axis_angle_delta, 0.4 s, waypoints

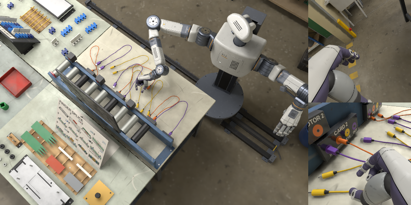R 535 -444 51, 65 5 -75, 7 -100 -1, 15, tips 15 26 125, 15 68 126, 6 43 74, -10 40 66, -21 39 60. L 451 399 417, 0 0 -100, -100 0 0, 96, tips 15 12 123, 21 -106 124, 4 -106 125, -13 -107 122, -28 -104 102. Base. Camera 1171 133 1880, -31 -22 -93, -52 85 -3

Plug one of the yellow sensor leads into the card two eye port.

right position: 7.9 -1.3 -0.4; rotation: -0.01 -0.71 0.70 4.5; gripper: 1.5; thumb: 0.0 0.0 0.0; index: 0.0 0.0 0.0; middle: -0.1 0.0 0.0; ring: 0.0 0.0 0.0; little: 0.0 0.0 -0.1
left position: 0.0 0.0 0.0
